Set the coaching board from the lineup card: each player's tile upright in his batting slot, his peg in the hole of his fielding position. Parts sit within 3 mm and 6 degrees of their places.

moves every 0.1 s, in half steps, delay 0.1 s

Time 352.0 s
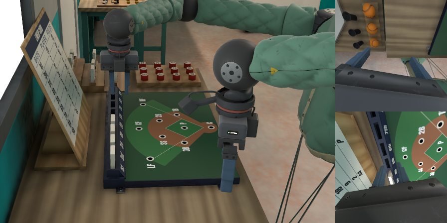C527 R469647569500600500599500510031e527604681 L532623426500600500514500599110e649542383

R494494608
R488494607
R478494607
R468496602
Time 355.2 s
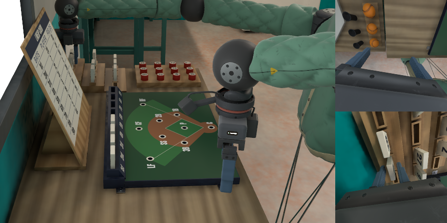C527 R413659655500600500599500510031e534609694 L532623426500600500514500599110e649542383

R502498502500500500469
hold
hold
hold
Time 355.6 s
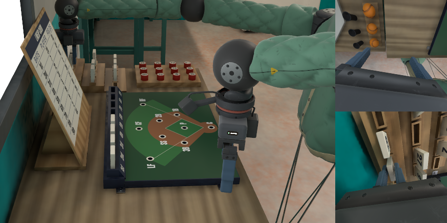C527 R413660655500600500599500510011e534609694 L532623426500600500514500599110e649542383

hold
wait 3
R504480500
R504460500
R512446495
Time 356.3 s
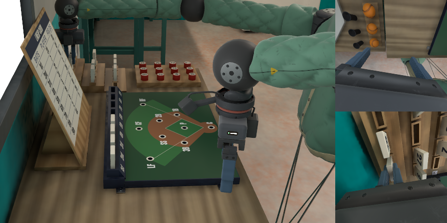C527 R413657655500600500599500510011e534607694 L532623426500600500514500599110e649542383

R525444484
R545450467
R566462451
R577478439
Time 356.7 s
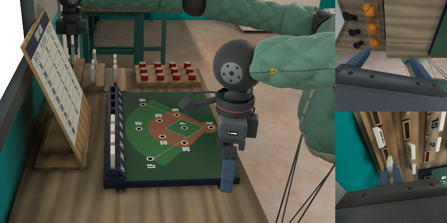C527 R420647649500600500599500510011e538603700 L532623426500600500514500599110e649542383

R581488434e516500521
R581496430
R579496430
R578498425
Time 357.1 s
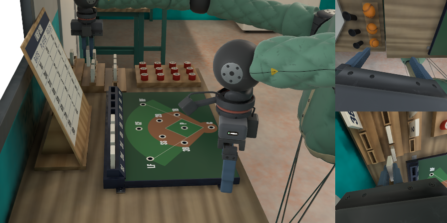C527 R437645634499600501599500510011e542603705 L532623426500600500514500599110e649543383

R574500423
R570500419
R564498416
R559498412
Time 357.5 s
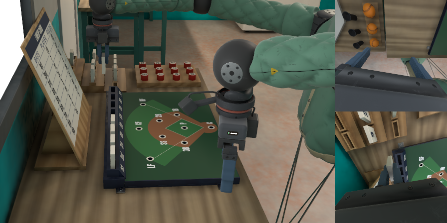C527 R453645616500600500599500510011e542604705 L532623426500600500514500599110e649543383

R553500408
R543500403
R533498402e462498445
R526498398
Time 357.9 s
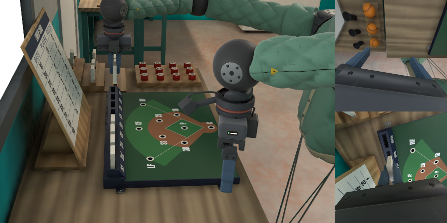C527 R463645595500600500599500510011e535604696 L532623426500600500514500599110e649542383

R518498397
R507502398
R501504402
R498510412
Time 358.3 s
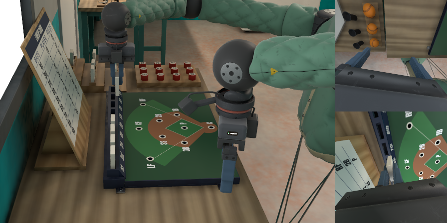C527 R465646572500600500599500510011e526604680 L532623426500600500514500599110e649542383

R497516426
R498524448
R498526468
R499522484
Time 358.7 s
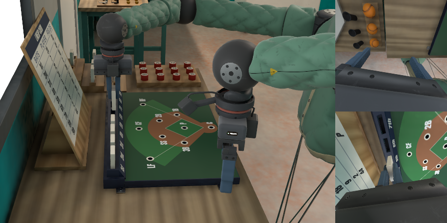C527 R464651558500600500599500510011e521606670 L532623426500600500514500599110e649542383

R502516496
R502512502
R502508502
hold
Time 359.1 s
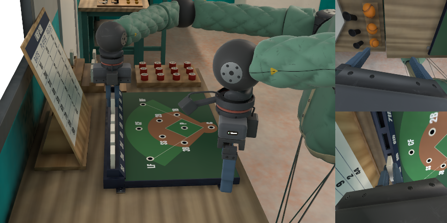C527 R464655556500600500599500510011e521608669 L532623426500600500514500599110e649542383

R502498502
hold
hold
R502506502
R502518502
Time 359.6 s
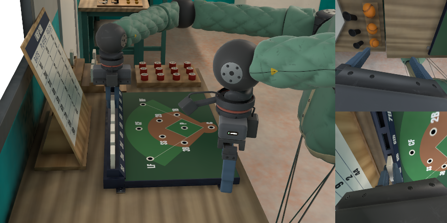C527 R464656556500600500599500510011e521609669 L532623426500600500514500599110e649542383

R502524502
R502524502
R502524502
R502520502
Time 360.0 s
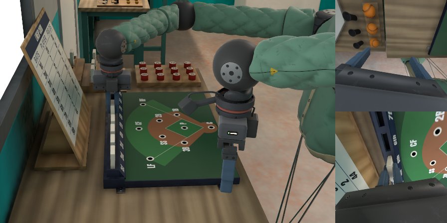C527 R464662556500600500599500510011e521612669 L532623426500600500514500599110e649542383

R502514502
R502508500
hold
hold
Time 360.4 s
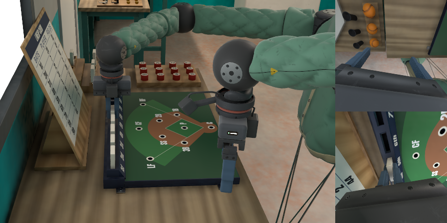C527 R464665556500600500599500510011e521613669 L532623426500600500514500599110e649542383

R504498502
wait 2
R502498502
R502498502500500500520
hold
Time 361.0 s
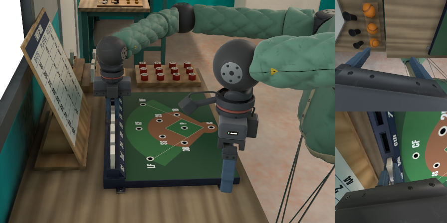C527 R464665556500600500599500510011e521613669 L532623426500600500514500599110e649542383

hold
hold
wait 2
R502494502
hold
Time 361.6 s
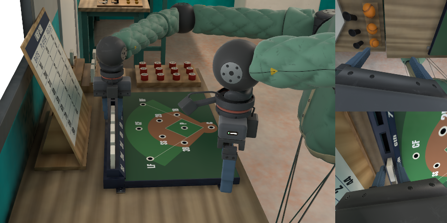C527 R464665556500600500599500510031e521613669 L532623426500600500514500599110e649542383

R502484500
R502468500
R501450508
R501434518
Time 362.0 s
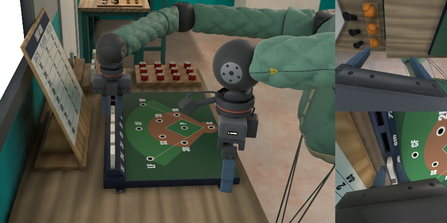C527 R464661556500600500599500510031e521610669 L532623426500600500514500599110e649542383

R499436538
R493450564
R490468587
R489486601
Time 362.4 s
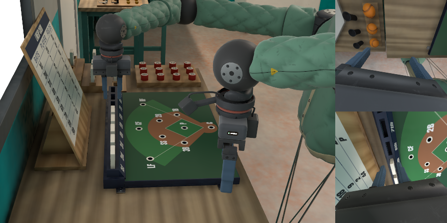C527 R462649567500600500600500510031e525605679 L532623426500600500514500599110e649542383

R486494609
R486498607e534502561
R484498609e534500557
R482500607e532502551
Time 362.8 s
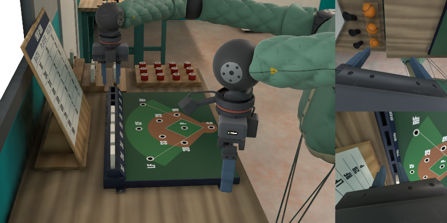C527 R459648590500600500599500510031e534605694 L532623426500600500514500599110e649542383

R482500605e533508549
R480498607e533502545
R478498609
R478500607
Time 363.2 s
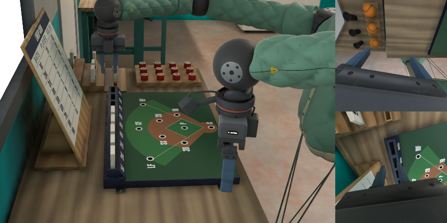C527 R454648614500600500599500510031e543605706 L532623426500600500514500599110e649541382

R474498604
R472500606
R472498602
R470498604
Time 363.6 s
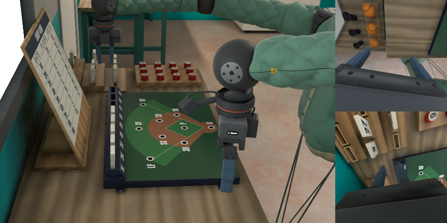C527 R448649637500600500599500510031e550605714 L532623426500600500514500599110e649541382

R470498604
R468498604
R466500604
R467502598
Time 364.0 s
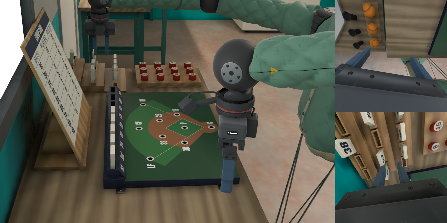C527 R441649660500600500599500510031e554606718 L532623426500600500514500599110e649541382

R469502594
R472502586
R475506572
R482508555
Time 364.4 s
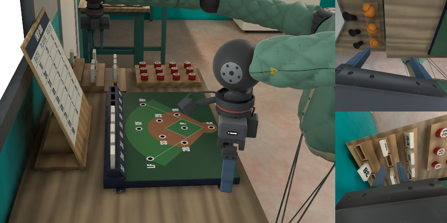C527 R434650680500600500599500510031e554606718 L532623426500600500514500599110e649541382

R489510537
R497512520
R499508508
R502502504
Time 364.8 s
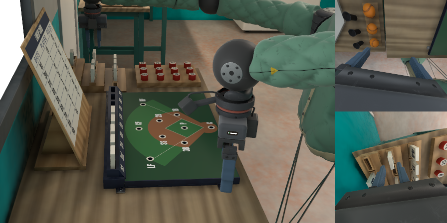C527 R431653687500600500599500510031e554607718 L532623426500600500514500599110e649541382

hold
hold
hold
R502518500
R502538500
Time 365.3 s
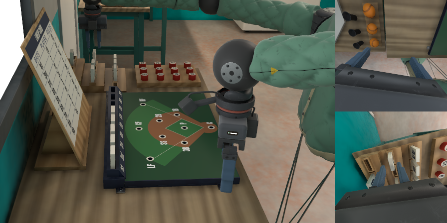C527 R431654687500600500599500510031e554608718 L532623426500600500514500599110e649541382

R502544502
R504538502
R504528500
R502516500
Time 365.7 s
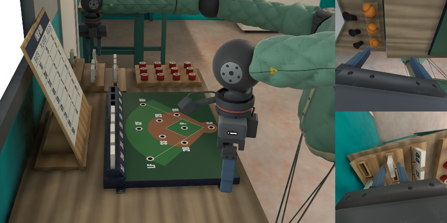C527 R431663687500600500599500510031e554612718 L532623426500600500514500599110e649541382

R502506502
hold
hold
R502496500500500500469
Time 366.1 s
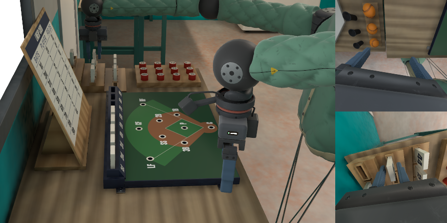C527 R431665687500600500599500510031e554612718 L532623426500600500514500599110e649541382

hold
hold
hold
hold
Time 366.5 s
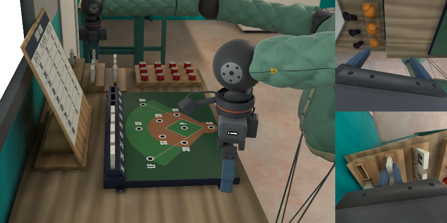C527 R431665687500600500599500510011e554612718 L532623426500600500514500599110e649541382

hold
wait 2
R504480502e489488491
R504458502
R502434502
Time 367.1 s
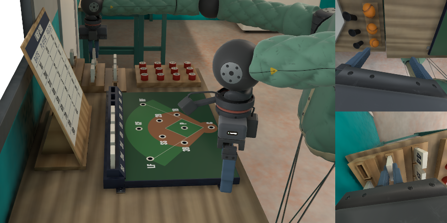C527 R431661687500600500599500510011e554609719 L532623426500600500514500599110e649541382

R504422496
R514432469
R524446440
R534468418
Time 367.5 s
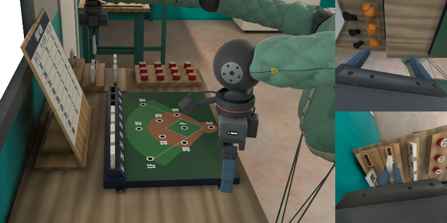C527 R434647680500600501599500510011e554604718 L532623426500600500514500599110e649541382

R539484405
R540496399
R540502397
R538504398
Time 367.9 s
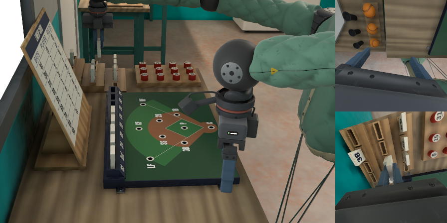C527 R442646658500600501599500510011e553604717 L532623426500600500514500599110e649541382

R538504396e476504476 Le484504497
R536504398e474500472
R534502398
R532500398
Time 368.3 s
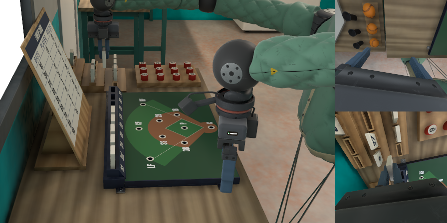C527 R449647635500600501599500510011e548604712 L532624426500600500514500599110e649542383

R530502396
R530504396
R528502394
R526502396
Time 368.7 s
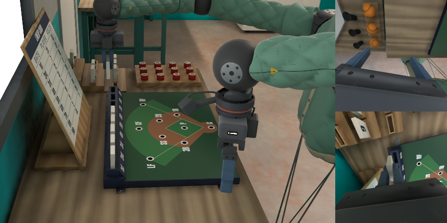C527 R455648611500600501599500510011e540605703 L532623426500600500514500599110e649542383

R526504398
R524504395
R522504395
R519506407
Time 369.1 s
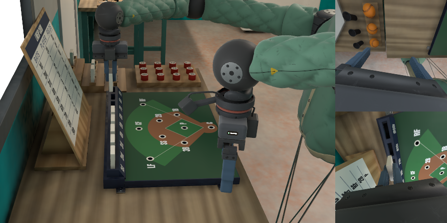C527 R460650587500600501599500510011e532606691 L532623426500600500514500599110e649542383

R518508421e468504444
R515510435e474504450
R511510453
R508512475
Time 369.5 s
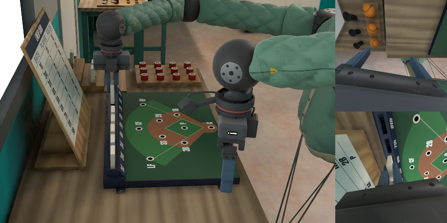C527 R462652572500600500599500510011e526606681 L532623426500600500514500599110e649541383

R505510490
R502510500
R502508502
hold
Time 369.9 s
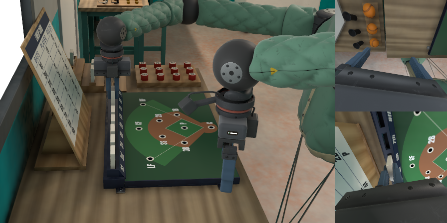C527 R463655571500600500599500510011e526608680 L532623426500600500514500599110e649541383

hold
hold
R502508502
R500518502
R500524500
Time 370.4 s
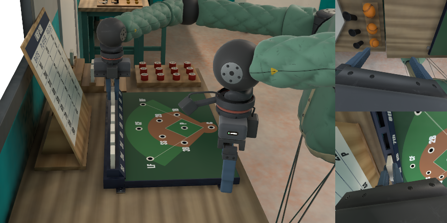C527 R463657571500600500599500510011e526609680 L532623426500600500514500599110e649542383

R502526500
R504524502
R502520502
R502514502
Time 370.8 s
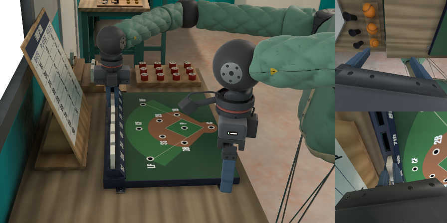C527 R462663571500600500599500510011e526612680 L532623426500600500514500599110e649542383

R502508502
R502502502
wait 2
R502498500500500500520
hold
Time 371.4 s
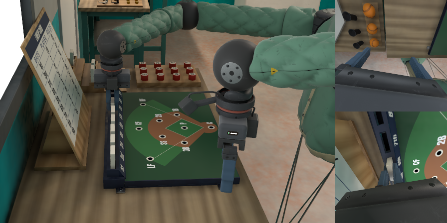C527 R462665571500600500599500510011e526613680 L532623426500600500514500599110e649542383

hold
hold
R504496502
R504494502
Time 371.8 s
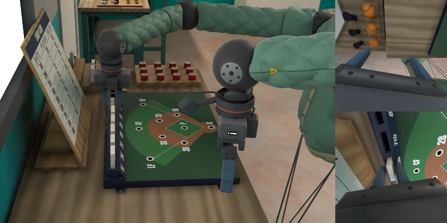C527 R462665571500600500599500510031e526613680 L532623426500600500514500599110e649542383

R502482502
R502466502
R501448508
R501434518
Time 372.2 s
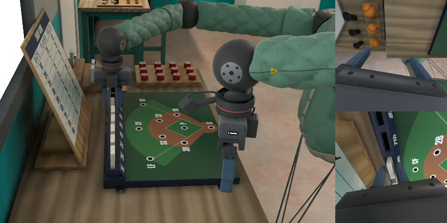C527 R462661571500600500599500510031e526610681 L532623426500600500514500599110e649542383

R501436542
R499452570
R495472592
R488486605
